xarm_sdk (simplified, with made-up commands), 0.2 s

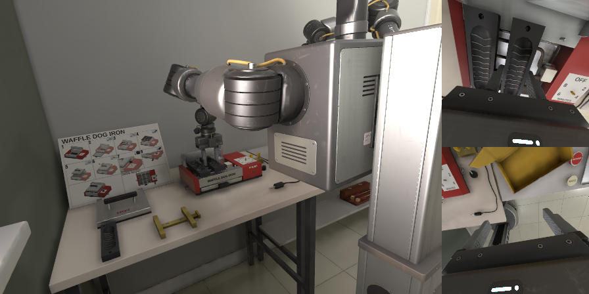R 450 -338 312, 0 0 -100, 0 -100 0, 110. L 621 96 95, 0 0 -100, -7 -100 0, 46. Base. Camera -311 540 452, 85 -45 -27, -49 -87 -9
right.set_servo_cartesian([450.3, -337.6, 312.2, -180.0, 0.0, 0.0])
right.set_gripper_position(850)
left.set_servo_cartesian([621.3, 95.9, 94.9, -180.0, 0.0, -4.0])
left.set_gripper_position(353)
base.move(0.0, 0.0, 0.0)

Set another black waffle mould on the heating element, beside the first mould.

right.set_servo_cartesian([450.0, -337.3, 312.4, -180.0, 0.0, 0.0])
left.set_servo_cartesian([621.0, 95.8, 89.7, -179.9, -0.1, -3.9])
left.set_gripper_position(276)
